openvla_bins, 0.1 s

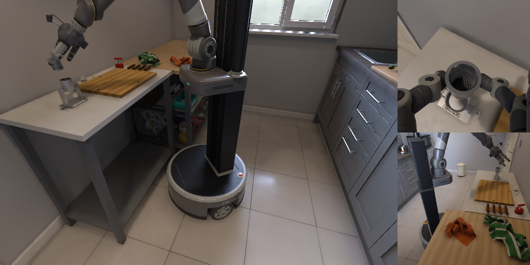R -643 -330 903, -71 65 27, -19 -55 81, 37, tips 0 -32 176, 30 102 174, 0 28 178, -30 102 174. Base. Camera 1315, 1 -83 -56

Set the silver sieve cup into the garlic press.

126 132 128 127 128 133 37 128 128 128 128 128 128 128 128 128 128 128 128 128 128 128
